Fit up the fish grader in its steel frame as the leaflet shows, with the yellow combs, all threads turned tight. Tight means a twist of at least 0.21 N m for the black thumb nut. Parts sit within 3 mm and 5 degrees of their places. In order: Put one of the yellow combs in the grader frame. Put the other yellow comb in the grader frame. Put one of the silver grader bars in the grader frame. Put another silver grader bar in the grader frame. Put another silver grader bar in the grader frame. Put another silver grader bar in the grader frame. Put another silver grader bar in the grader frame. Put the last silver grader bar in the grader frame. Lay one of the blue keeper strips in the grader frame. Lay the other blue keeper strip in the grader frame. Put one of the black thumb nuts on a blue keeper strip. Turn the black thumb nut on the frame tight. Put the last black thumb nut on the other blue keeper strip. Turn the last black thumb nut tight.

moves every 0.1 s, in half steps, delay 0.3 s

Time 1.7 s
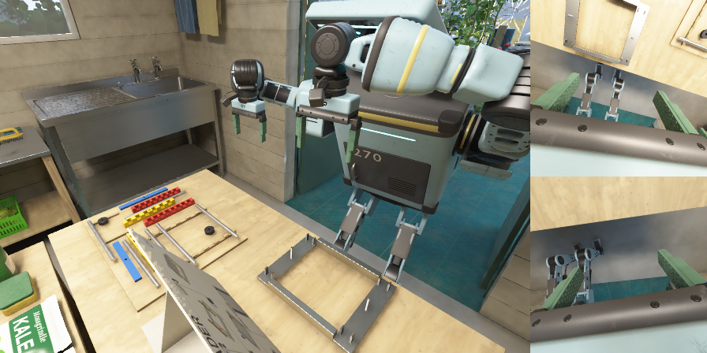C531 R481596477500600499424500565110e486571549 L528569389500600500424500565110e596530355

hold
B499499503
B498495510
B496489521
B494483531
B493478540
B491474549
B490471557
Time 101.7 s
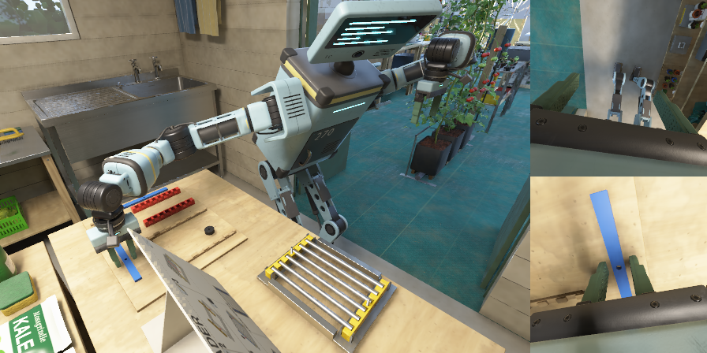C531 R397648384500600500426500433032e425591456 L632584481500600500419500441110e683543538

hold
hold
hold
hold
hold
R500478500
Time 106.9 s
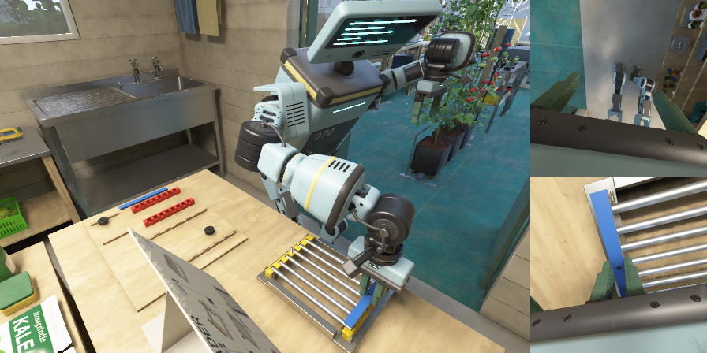C531 R551635344501600500429501571017e492567393 L632584481500600500419500441110e683543537

R500516500
R500512500
R500510500
R500508500
hold
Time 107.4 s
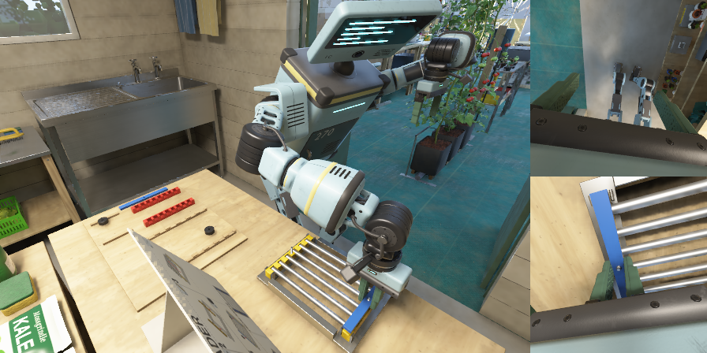C531 R551639344501600500429501571017e492568392 L632584481500600500419500441110e683543537

R500502498
hold
hold
hold
R500500502500500500510
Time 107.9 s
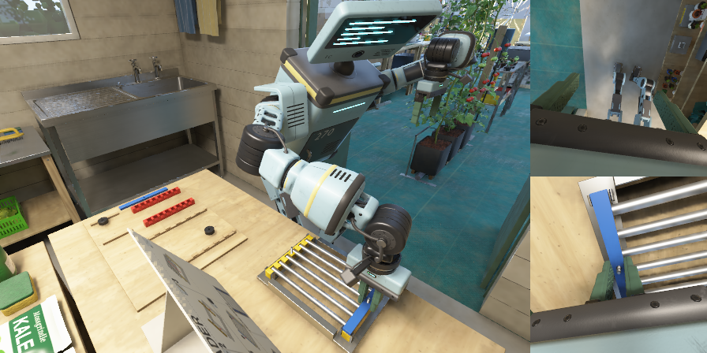C531 R551641344501600499429501571017e493569392 L632584481500600500419500441110e683543537

hold
hold
hold
R500490498
R500470498
R496452504
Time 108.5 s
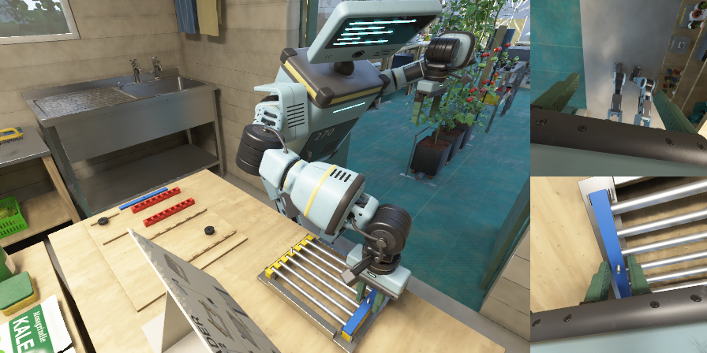C531 R551641344501600499429501571027e493569392 L632584481500600500419500441110e683543537

R485440511
R463448527500500500505e447484511
R435472546
R414490560
R405496565
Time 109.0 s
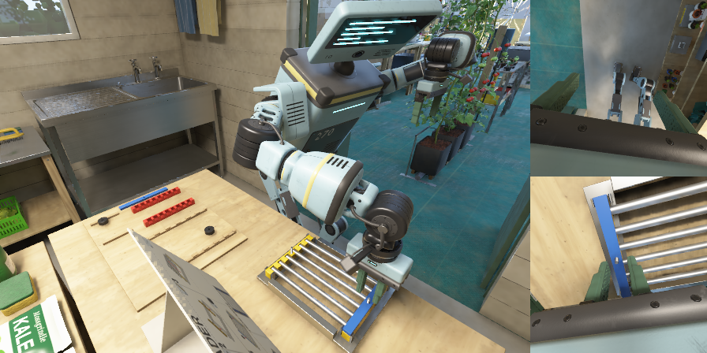C531 R549629345501600499429501571028e486564394 L632584481500600500419500441110e683543537

R401500569
R401500571502500500500
R401500571
R401502569
R399502568
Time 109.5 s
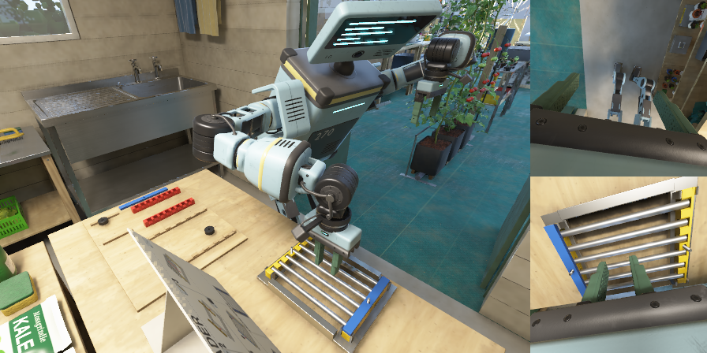C531 R527627360501600499429501571032e462565403 L632584481500600500419500441110e683543538

R399500568e421550591
R399500568e430548600
R399500568
R401500569
R399500568
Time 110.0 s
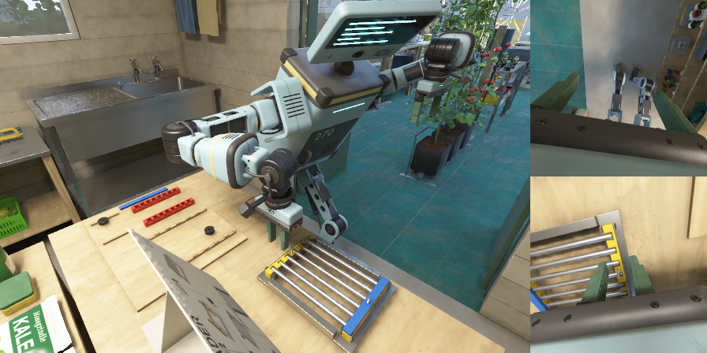C531 R497627381501600499429501571032e433579431 L632584481500600500419500441110e683543538

R399500566e470532618
R399500568e476504622
R399500568e484500625
R399500568e496512622
R399500566e507516611
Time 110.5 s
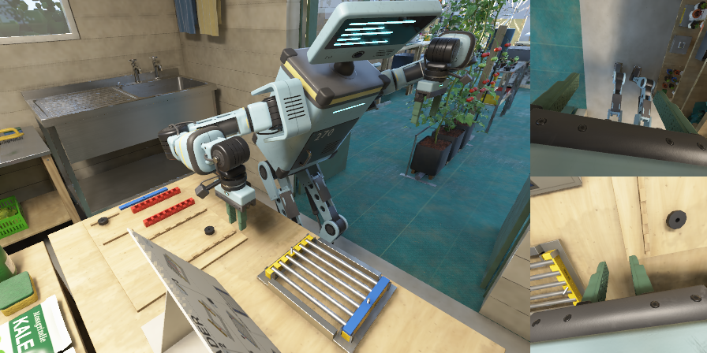C531 R472627398501600499430501571032e424589457 L632584481500600500419500441110e683543538

R399500566e514510604
R401500567e519504594
R401500567e521498589
R401500567
R401500565
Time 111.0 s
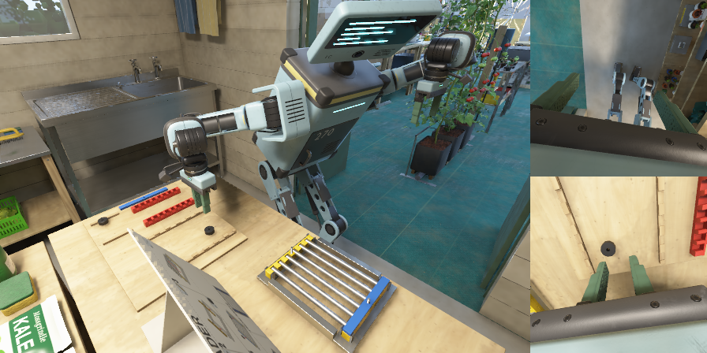C531 R442627419501600499430501571032e425592494 L632584481500600500419500441110e683543538

R399502566
R399504566500502502500
R403508565
R408512561
R416514556
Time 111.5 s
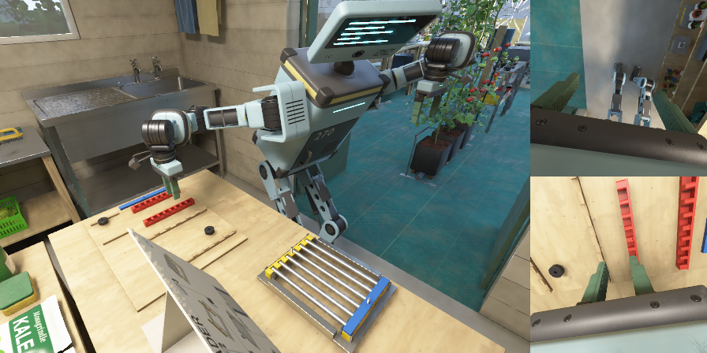C531 R417628436501600499430501571032e430591510 L632584481500600500419500441110e683543538

R427514549
R438514542
R448514535
R459512528
R466508521
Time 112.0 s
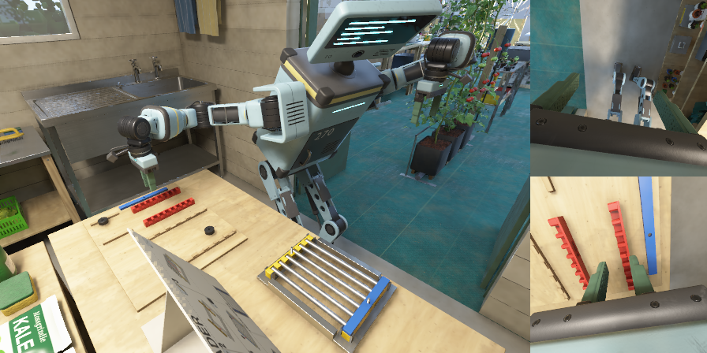C531 R391631453500600499430501572032e434589517 L632584481500600500419500441110e683543538

R479504512502500500500
R491502505
hold
hold
hold
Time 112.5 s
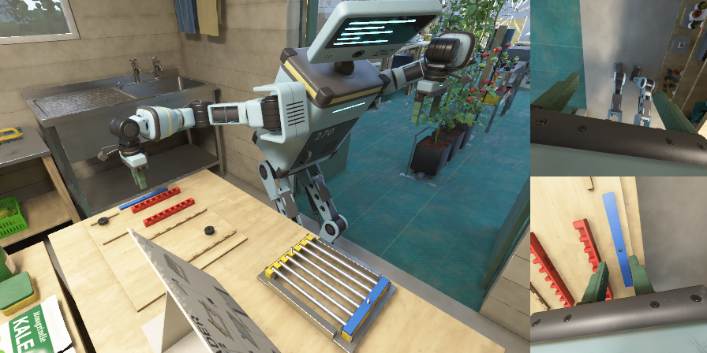C531 R382633459500600500430500571032e433588516 L632584481500600500419500441110e683543538

R498516500
R498532500
R498542500
R500544502
R500538500
R500532500
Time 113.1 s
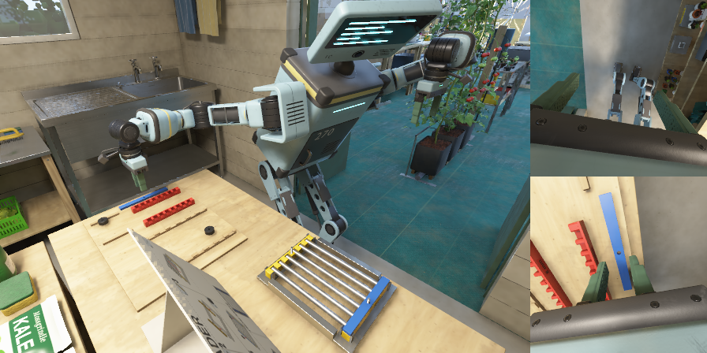C531 R382637459500600500430500572032e433589516 L632584481500600500419500441110e683543537

R500524500
R500516500
hold
R500502500
R500500500500500500476
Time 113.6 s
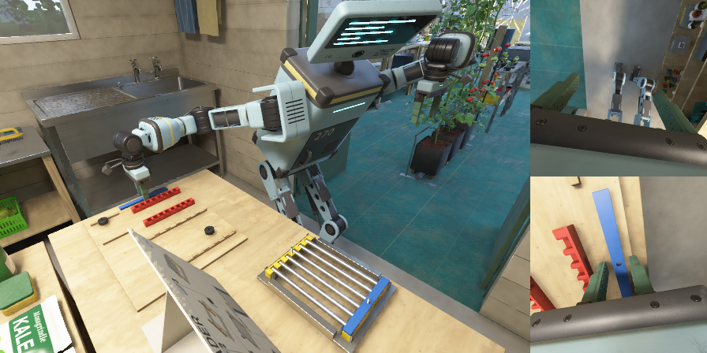C531 R382647459500600500430500572032e434594516 L632584481500600500419500441110e683543537

hold
R500500500
hold
hold
hold
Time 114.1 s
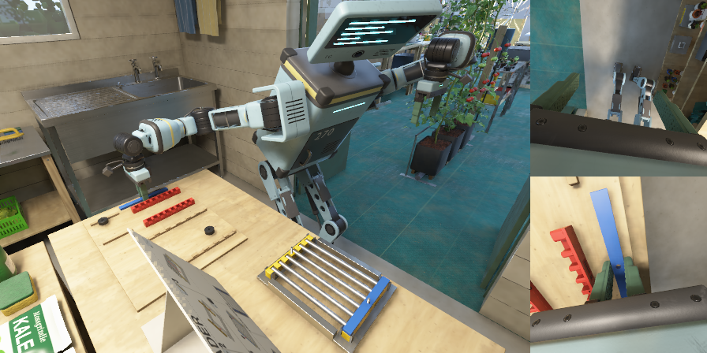C531 R382647459500600500430500572017e434594516 L632584481500600500419500441110e683543537

R500480500
R500460500
R504442498
R511432495
R532430481
R557438467
R583462454e502500504
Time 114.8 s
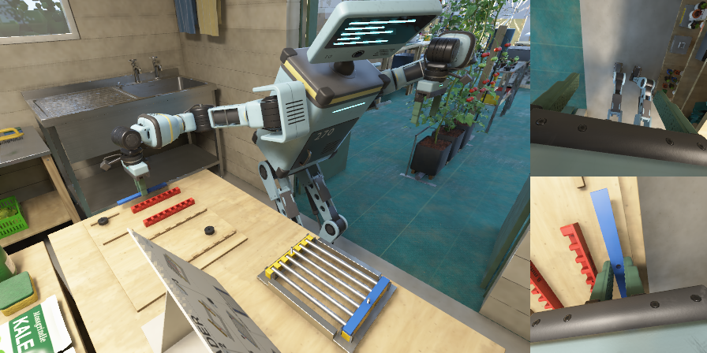C531 R382640459500600500430500572017e434591516 L632584481500600500419500441110e683543537

R598486445e500514496
R604498442e497516490
R606500440e492516481
R604502440
R604502442
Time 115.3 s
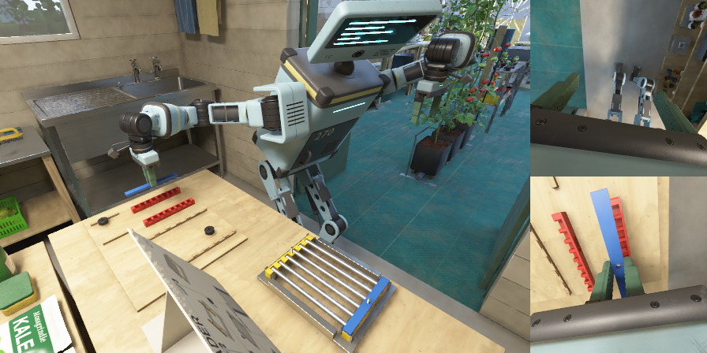C531 R399627450499600500430500572017e434588517 L632584481500600500419500441110e683543537

R604500442e478498458
R604500442e471472449
R604502442
R604502442
R604500440
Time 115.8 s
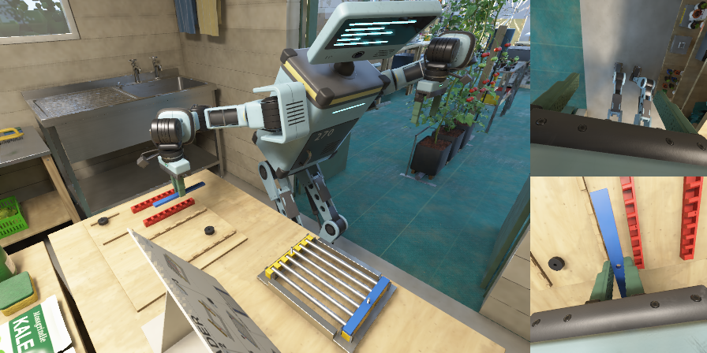C531 R428627433499600500430500572017e430590508 L632584481500600500419500441110e683543537

R604500442
R604500442
R604502442500498500500
R602504442
R600506443
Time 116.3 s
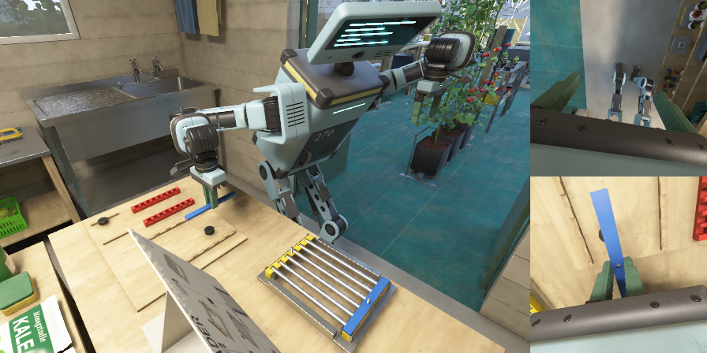C531 R456627417500600500430499572017e422586485 L632584481500600500419500441110e683543537

R594510447
R587512450
R579512455
R570512461
R560512466
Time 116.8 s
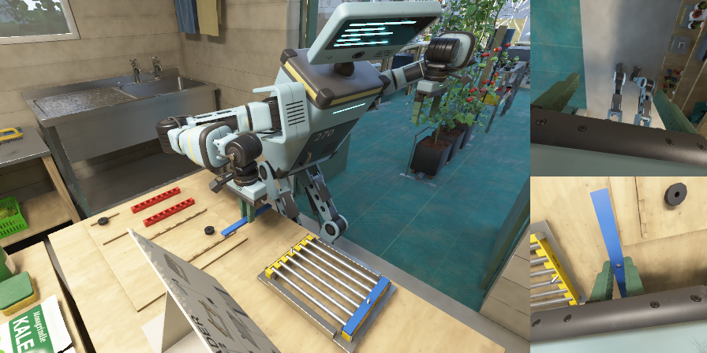C531 R484628401499600501429499571017e425582450 L632584481500600500419500441110e683543537

R547510472
R536508479
R528506485
R515504491
hold
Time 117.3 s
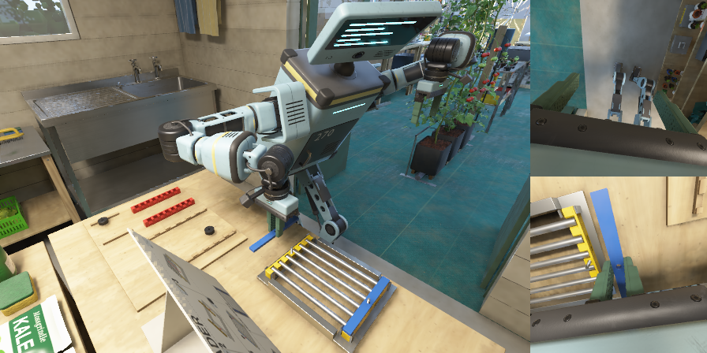C531 R502632391499600500429499571017e435577428 L632584481500600500419500441110e683543537

R500500500
hold
R502500498
R509500491
R516500481500500498500
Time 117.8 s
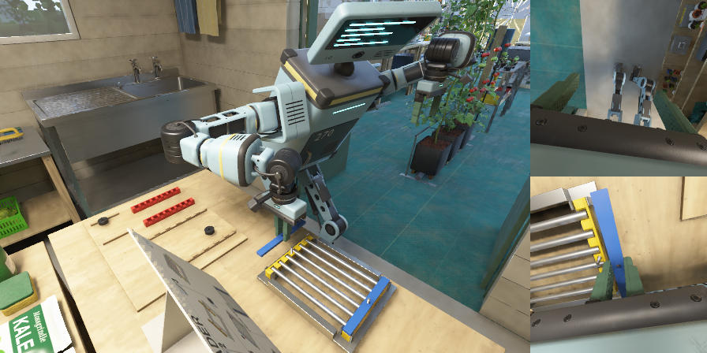C531 R506633389500600500429500571017e438576425 L632584481500600500419500441110e683543537

R520502476
R521502474498500498500
R516504481
R509504489
R503506494
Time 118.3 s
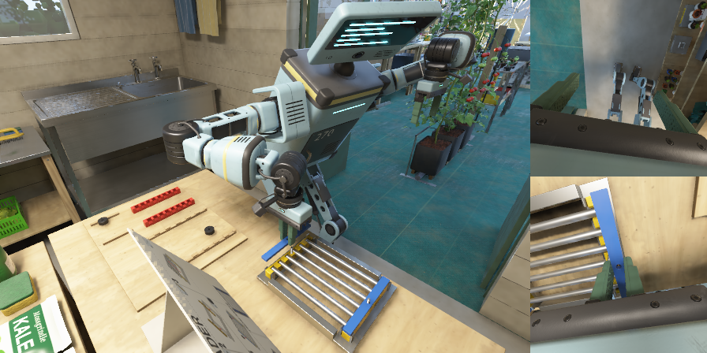C531 R510633384501600500429501571017e441575420 L632584481500600500419500441110e683543537

R500508500
R500508502
R500510500
R500512500
R502514500
